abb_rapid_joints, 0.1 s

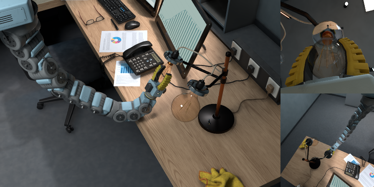R joints 49 9 -11 6 -37 32 -162, 686 -178 276, 52 0 85, 2 100 -2, 50. Torso joints 265. Base. Camera 58 -1334 1541, 27 62 -73, 91 -42 -3
MoveAbsJ [48.5,8.5,-10.9,6.3,-36.9,31.9,-162.0], vmax, fine, tool0;
g_MoveTo 50.0;
Set_torso [264.7];
Set_base [0.0,0.0,0.0];

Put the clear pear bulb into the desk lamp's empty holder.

MoveAbsJ [48.7,9.5,-11.2,5.0,-36.0,32.9,-164.2], vmax, fine, tool0;
g_MoveTo 40.9;
